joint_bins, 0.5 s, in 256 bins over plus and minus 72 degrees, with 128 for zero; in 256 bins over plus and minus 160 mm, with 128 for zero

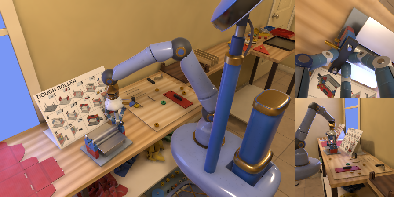R joints -27 26 22 95 -12 63 -42, 399 318 127, -1 -4 -100, -9 99 -4, 16, tips 0 -20 146, 10 9 144, -11 9 143. Torso joints 517. Base. Camera -396 796 909, 62 -53 -58, -66 -75 -1

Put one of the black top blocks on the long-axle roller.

128 129 128 129 127 126 129 3 128 128 128 128 128 128 128 128 128 128 128 128 128
